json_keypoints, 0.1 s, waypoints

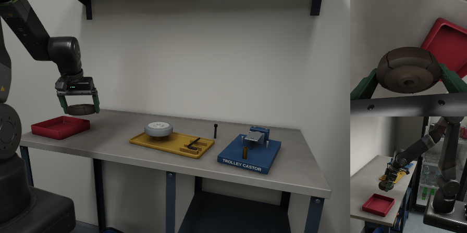R 449 93 99, 33 13 -93, -41 91 -2, 99. Base. Camera -221 -540 324, 89 36 -27, 38 -92 2
{"arm": {"points": [409.0, 78.0, 211.3, 473.5, 38.7, 100.6, 424.4, 147.4, 97.8]}, "base": [0.0, 0.0, 0.000]}

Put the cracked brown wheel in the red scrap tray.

{"arm": {"points": [409.6, 153.9, 205.0, 481.3, 127.7, 95.6, 422.6, 228.2, 95.0]}, "base": [-0.4, -0.1, 0.000]}
